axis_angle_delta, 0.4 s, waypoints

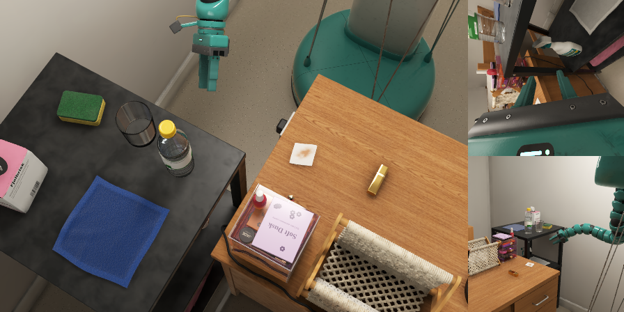R 655 -245 124, 76 34 -55, -22 -66 -72, 42. Camera 1155 178 1367, -28 -21 -94, -50 86 -4

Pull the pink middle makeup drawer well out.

position: 3.0 11.6 -1.5; rotation: -0.72 -0.61 0.32 27.7
